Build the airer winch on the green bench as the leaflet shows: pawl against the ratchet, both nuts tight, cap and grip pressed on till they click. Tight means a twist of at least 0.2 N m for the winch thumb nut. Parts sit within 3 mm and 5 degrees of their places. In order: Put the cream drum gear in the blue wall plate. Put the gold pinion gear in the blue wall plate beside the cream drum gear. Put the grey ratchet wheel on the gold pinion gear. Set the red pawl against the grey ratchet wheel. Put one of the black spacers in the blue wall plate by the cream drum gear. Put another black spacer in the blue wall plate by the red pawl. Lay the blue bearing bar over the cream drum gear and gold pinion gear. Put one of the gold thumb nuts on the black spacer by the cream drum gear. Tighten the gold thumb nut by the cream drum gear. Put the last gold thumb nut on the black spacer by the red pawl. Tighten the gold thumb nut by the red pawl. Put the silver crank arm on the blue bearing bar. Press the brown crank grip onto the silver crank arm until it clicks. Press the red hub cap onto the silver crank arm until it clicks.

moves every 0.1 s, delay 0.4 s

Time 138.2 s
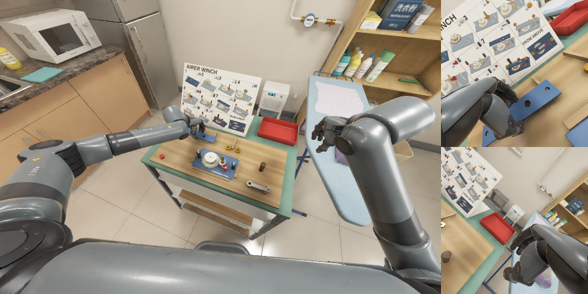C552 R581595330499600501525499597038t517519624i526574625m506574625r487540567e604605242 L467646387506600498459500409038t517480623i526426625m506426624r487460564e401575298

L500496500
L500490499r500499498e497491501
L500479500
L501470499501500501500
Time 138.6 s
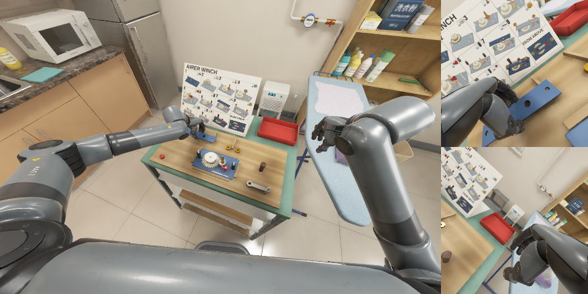C552 R581595330499600501525499597038t517519624i526574625m506574625r487540567e604605242 L467646387506600498459500409037t516480623i526426625m506426624r487460561e401575298

L505463492501499501500t506462486r500499498
L510459484500498501500
L517465473500498502500
L522475463
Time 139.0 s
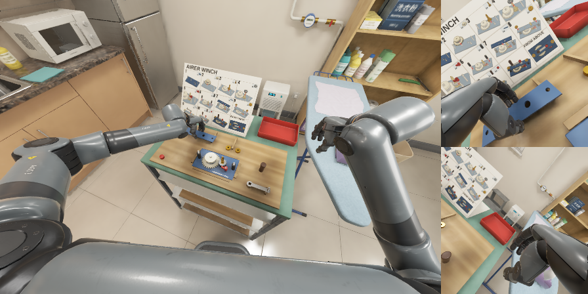C553 R582595330499600501525500597038t517519624i526574625m506574625r487540567e604605241 L467643387506600497459500409037t515480623i526426625m506425624r487459558e400573297

L525486455500499502500e493498494
L527494453500498502500e497503496
L528499452500498501500e501508498
L527500455500499501500e504510500
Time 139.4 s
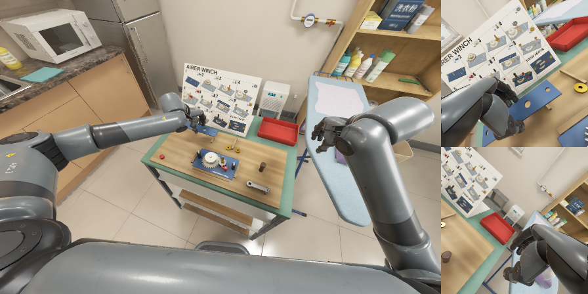C553 R582595330499600501525500597038t517519624i526574625m506574625r487540567e604605242 L470629382504600498461500408037t516480623i526426625m506426624r487458556e396567296

L523501460500499501500e506511501
L519501466500499501500e507511502
L515503474500499501500e507510502
L511504483e506508502
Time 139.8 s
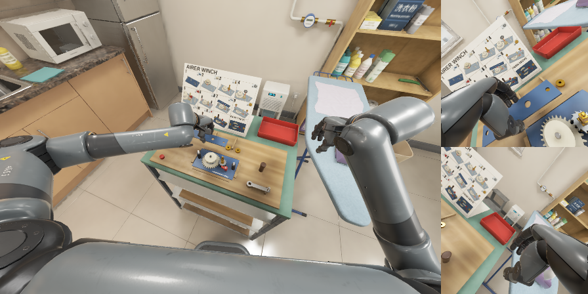C553 R581595330499600501525500597038t517519624i526574625m506574625r487540567e604605242 L483624361501600499464500407037t516480623i526426625m506426624r486458556e394568294

L505504491e503504501
hold
L500499499
hold
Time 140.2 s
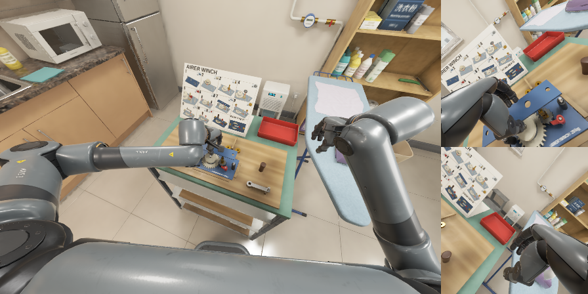C553 R581595330499600501525500597038t517519624i526574625m506574625r487540567e604605242 L490625347500600500465500406037t516480623i526426625m506426624r487458556e396573295

hold
hold
L499503500
L499507500500500501500
L499509499
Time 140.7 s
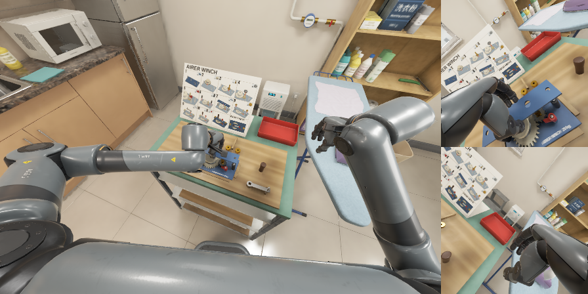C553 R581595330499600501525500597038t517519624i526574625m506574625r487540567e604605242 L492626344499600500466500406037t516480623i526426625m506426624r486458556e397574295

L499509499
L499508500
L500506500
L500504500
L500503500
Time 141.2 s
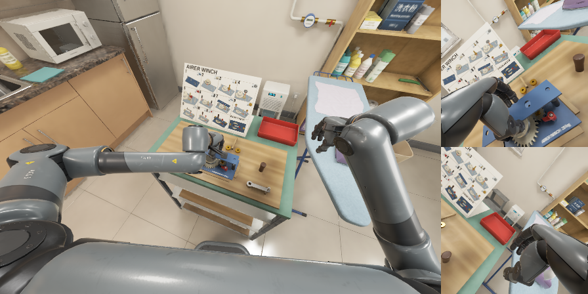C553 R581595330499600501525500597038t517519624i526574625m506574625r487540567e604605242 L492629344498600500465499406037t516480623i526426625m506426624r487458556e397576294

hold
Lt507461486r500499500
hold
hold
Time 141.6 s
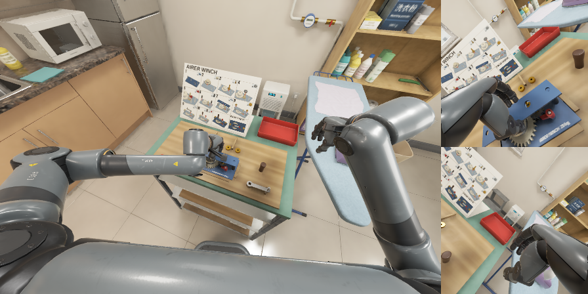C553 R581595330499600501525500597038t517519624i526574625m506574625r487540567e604605242 L492632344498600500466499406037t516480623i526426625m506426624r487458556e398577294

L500499499500499500500
L500500499501499500500
L500502499
L500505499
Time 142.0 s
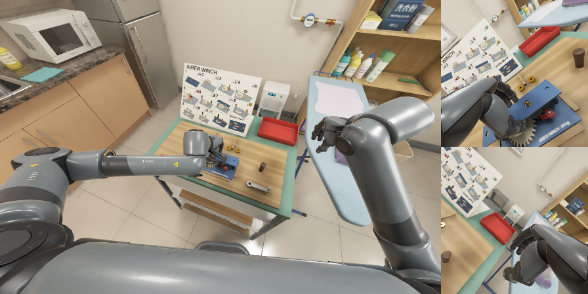C553 R581595330499600501525500597038t517519624i526574625m506574625r487540567e604605242 L492633344498600500466499406037t517480623i526426625m506426624r486457556e398577294

L500505499
L500503500
L500503500t504461486m500518494
hold
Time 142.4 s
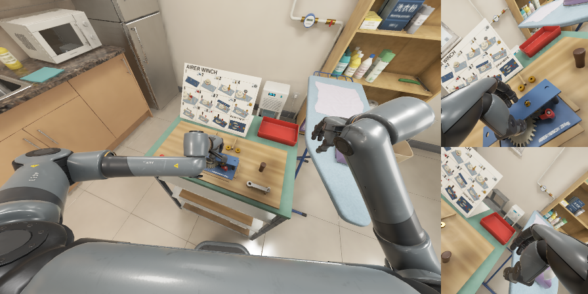C553 R581595330499600501525500597038t517519624i526574625m506574625r487540567e604605242 L492633344498600501466500406037t518480623i526426625m506426624r486457556e398578293

hold
L500501500
L500500500
L500498500
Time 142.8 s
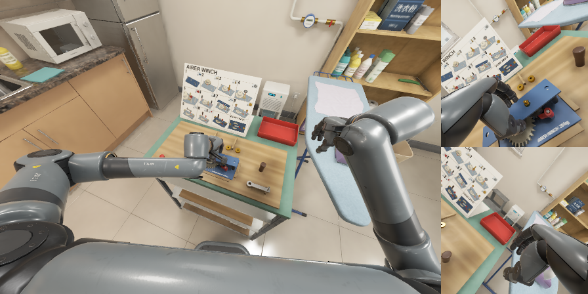C552 R581595330499600501525499597038t517519624i526574625m506574625r487540567e604605242 L492634344498600501466500406037t518480623i526426625m506426624r486457556e398579294

L500497500
L500497500
hold
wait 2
L500499500500501500500t503461486
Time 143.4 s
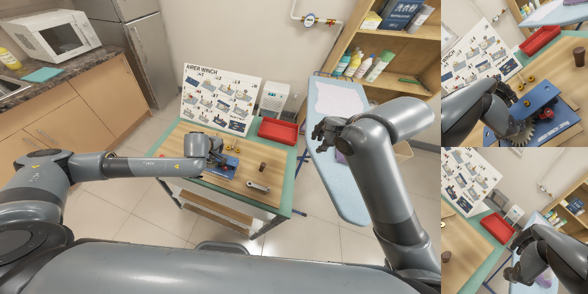C553 R581595330499600501525500597038t517519624i526574625m506574625r487540567e604605242 L492634344498600500466500406037t518480623i526426625m506426624r486457556e398578293

hold
L500501500
L500503500
L500503500
L500502500
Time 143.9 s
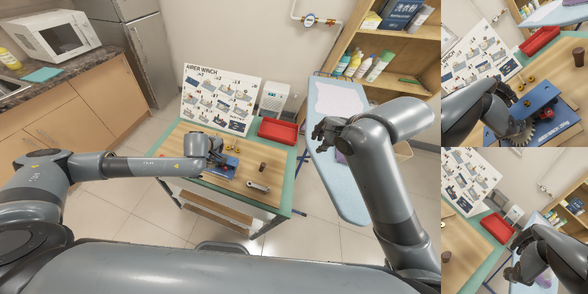C553 R581595330499600501525500597038t517519624i526574625m506574625r487540567e604605242 L492634344498600500466500406037t516480623i526426625m506426624r486457556e398578293

hold
hold
hold
L500502499
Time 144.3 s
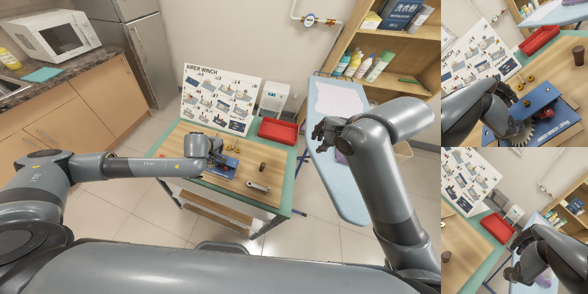C553 R581595330499600501525500597038t517519624i526574625m506574625r487540567e604605242 L492635344498600501466500406037t516480623i526426625m506426624r486457556e398579293

L500505499
L500506500
L500503500
L500501500
hold
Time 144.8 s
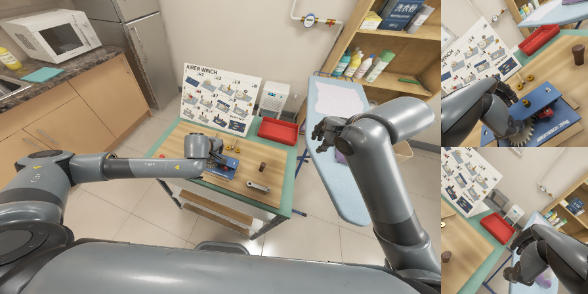C553 R581595330499600501525500597038t517519624i526574625m506574625r487540567e604605242 L492636344498600500466500406037t516480623i526426625m506426624r486457556e398579293

hold
hold
L499500500t506461486m500519493
L499501500
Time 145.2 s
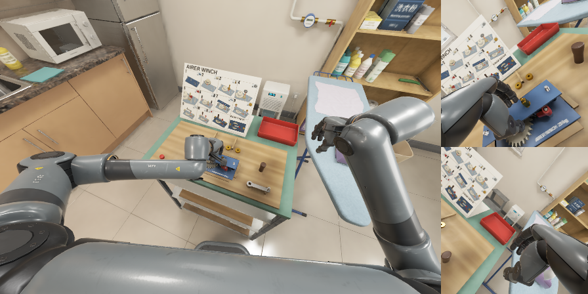C553 R581595330499600501525500597038t517519624i526574625m506574625r487540567e604605242 L492638344498600500466500406037t516480623i526426625m506426624r486457556e398580293

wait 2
L500501499t504470491i499516496m500514495
Lt501489498i500506499m500505499
Lt500501500i500499500m500499500
Lt500501500i500499500m500499500
Lt500501500i500498500m500498500
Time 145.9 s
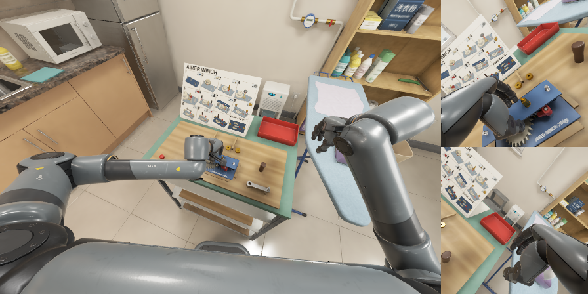C552 R581595330499600501525500597038t517519624i526574625m506574625r487540567e604605242 L492638344498600501466500406037t516480623i526426625m506426624r486457556e398580293

L500500500t500501500i500498500m500498500
Lt500506500i501495500m500495500r500501502
Lt501509500i501493500m500493500r500501505
Lt501506500i500496500m500496500r500501505
Lt501501500m500499500r500501505
Lr500501505
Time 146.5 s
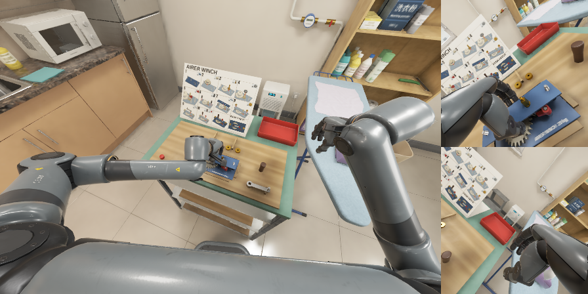C552 R581595330499600501525500597038t517519624i526574625m506574625r487540567e604605242 L492638344498600501466500406043t516483623i526423625m506423625r486457556e398580293

L500499500r500501504
L500498500t500499500r500501503
L500494500e499494502
L500489500
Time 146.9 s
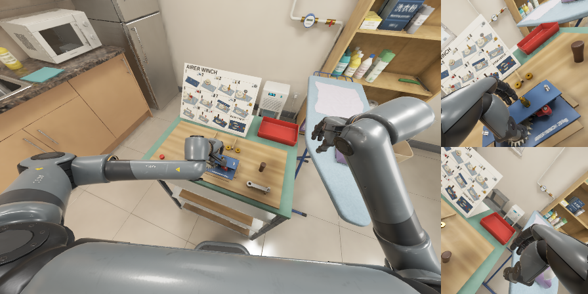C553 R581595330499600501525500597038t517519624i526574625m506574625r487540567e604605242 L492638344498600500466500406056t517490623i527418625m506418625r487458562e398580292

L500484500
L500481500
L500481500
L500484500
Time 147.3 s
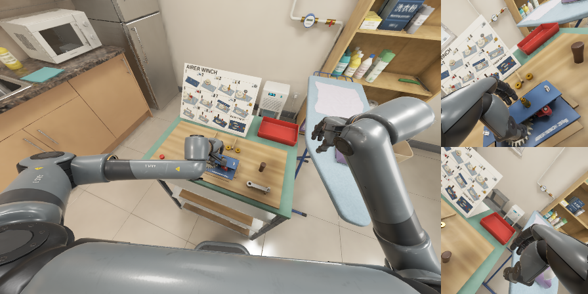C553 R581595330499600501525500597038t517519624i526574625m506574625r487540567e604605242 L492637344498600500466500406054t517488623i527418625m506418625r487460566e398580293

L500490500
L500496500
hold
hold
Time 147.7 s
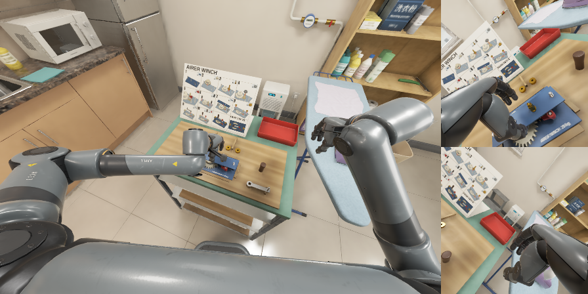C552 R581596330499600501525500597038t517519624i526574625m506574625r487540567e604605242 L492630344498600501466500406054t517488624i527418625m506418625r487460566e397576294

R508494499 L508497505500506500500t500497500i500503500m500503500
R518489499 L518495511500512500500t500495500i500505500m500505500
R529492498 L527496517500518500500t500495500m500505500
R536498498 L535499521500522500500t500496500i500505500m500505500
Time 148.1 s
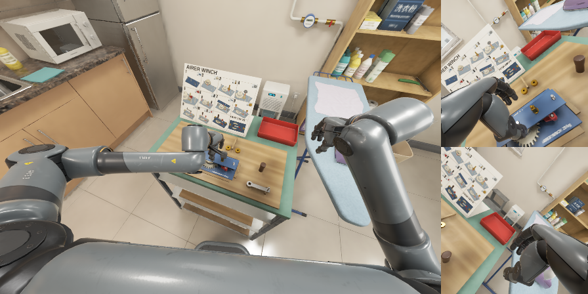C552 R581596330499600501525500597038t517519624i526574625m506574625r487540567e604605242 L492627344498600501466500406054t517488624i527418625m506418625r487460566e397575294

R532506498 L540504525500526500500t500496500e530492525
R522511498 L542511526500528500500t500493499i500504499m500504499e534491525
R511508499 L534521522500526500500t500499500i500501500m500501500
L522529515500523499500t500496500i500503500m500503500
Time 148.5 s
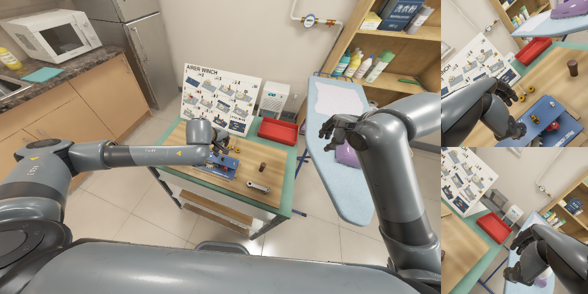C552 R587593330499600501525499597038t517519624i526574625m506574625r487540567e605604241 L497626347498600501455500411047t517485624i526421625m506422625r487460566e401574299

R499500500 L511530508500519499500t500502500i500500501m500499500
L504525504501514499500t500501500m500499500
L501515501501508499500i500499500
hold
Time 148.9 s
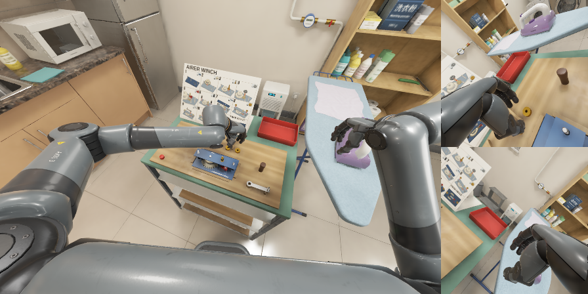C553 R598596329499600501525500597038t517519624i526574625m506574625r487540567e604605236 L515631359498600500421498438036t517479623i526426624m506427624r487460566e414571309

hold
L500500500500500500500
L500500500
R500500500
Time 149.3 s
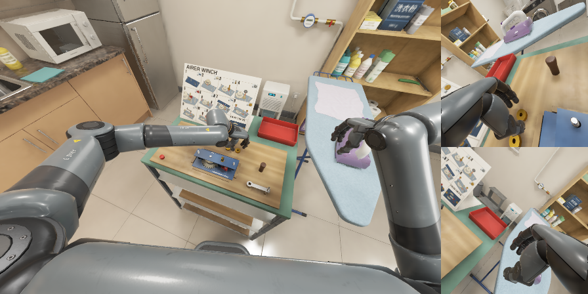C553 R598596329499600501525500597038t517519624i526574625m506574625r487540567e605605236 L518641361499600501410499456037t517480623i526426625m506426624r487460566e420572310

L500504500
L500508500499500500500
L500510499
L500511500
L499509500
L499506500
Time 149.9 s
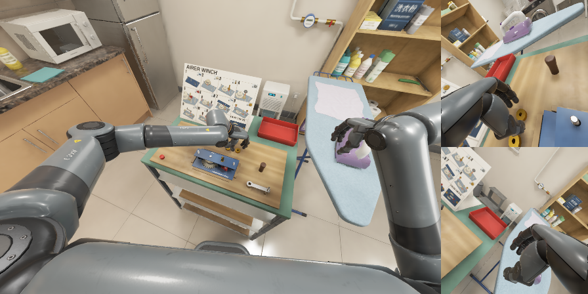C553 R598596329499600501525500597038t517519624i526574625m506574625r487540567e604605236 L518641361499600501410499457038t517480623i526426625m506426624r487460566e420573310

L500504500
L500503500
L500502500
hold
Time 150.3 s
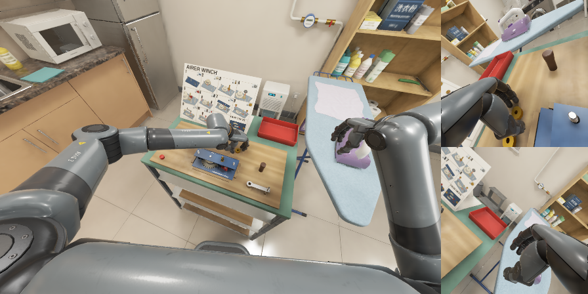C553 R599596329499600501525500597038t517519624i526574625m506574625r487540567e604605236 L518646361499600500410499457038t517480623i526426625m506426624r487460566e421575310

Li500499500
hold
Lt500498500i500502500m500502500
Lt500496500i500504500m500505500
hold
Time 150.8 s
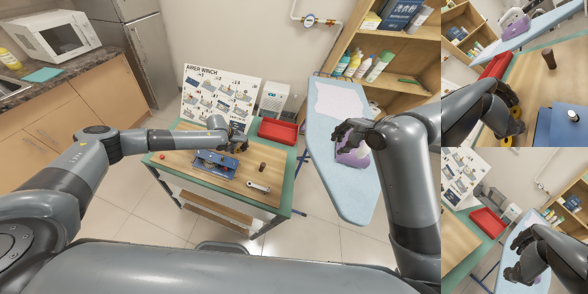C552 R599596329499600501525500597038t517519624i526574625m506574625r487540567e604605236 L518647361499600500410499457037t517480623i526427624m506426624r487460566e422575310

Lt500496500i500505500m500505500
Lt500496500i500505500m500505500
Li500505500
Lt500497500i499506500m500505500
Lt500496500i499506500m500505500
Lt500499500i499506500m500500501
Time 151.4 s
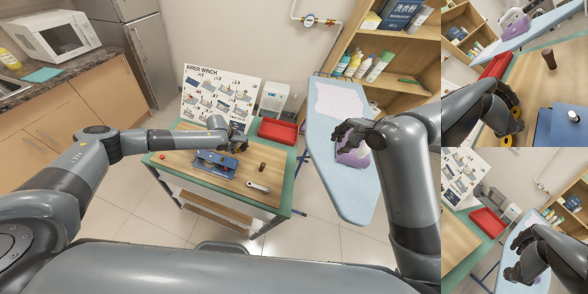C552 R598596329499600501525500597038t517519624i526574625m506574625r487540567e604605236 L518647361499600500410499457029t517476623i526430625m506432624r487460566e421575310

Lt500501500i499507500m500499500
Li499507499
Lt500495499i500504499m500504499
Lt501488498i500505498m500507498r500500498
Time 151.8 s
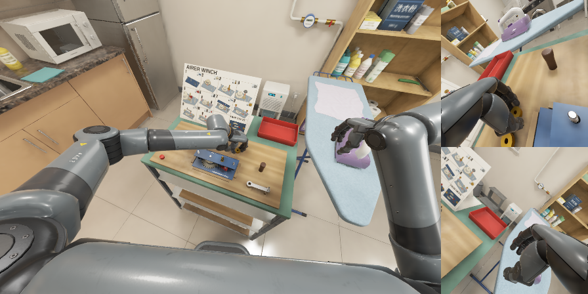C552 R598596329499600501525500597038t517519624i526574625m506574625r487540567e604605236 L519647361499600500410500457022t517474624i525435625m506436625r487460566e421575310

Lt502482495i500506497m500509497r500500497
Lt502482495i499508497
Li499509497m500508497r500500497
Lr500500497
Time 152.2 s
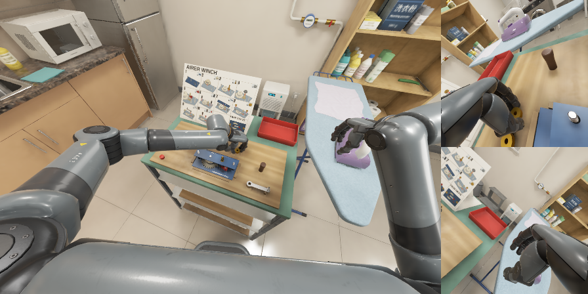C552 R598596329499600501525500597038t517519624i526574625m506574625r487540567e604605236 L519647361499600500410500457021t517475624i525438625m506436625r487460566e421575310

Lt501485496
Lr500500497
L499501500
L499497500
